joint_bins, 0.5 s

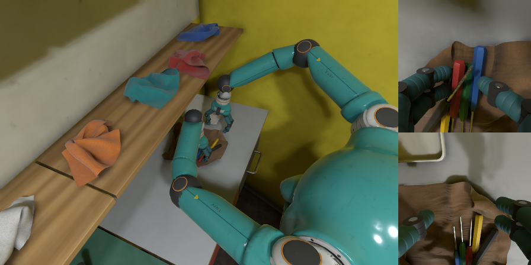R joints 115 54 -114 80 114 -53 -158, 596 -198 884, 13 10 -99, -95 -28 -15, 69, tips 0 -43 146, 12 42 147, -12 42 147. L joints 90 19 -61 60 -108 88 73, 563 -31 846, 3 -6 -100, 96 29 1, 28, tips 0 23 145, 12 -22 146, -12 -22 147. Torso joints 452. Base. Camera 84 419 1659, 51 -49 -71, -74 -66 -7

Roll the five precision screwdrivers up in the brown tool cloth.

128 128 128 128 128 128 128 140 128 128 128 128 128 128 128 128 128 132 120 127 114 128 127 124 54 128 128 128 128 128 128 128 128 128 128 128 128 128
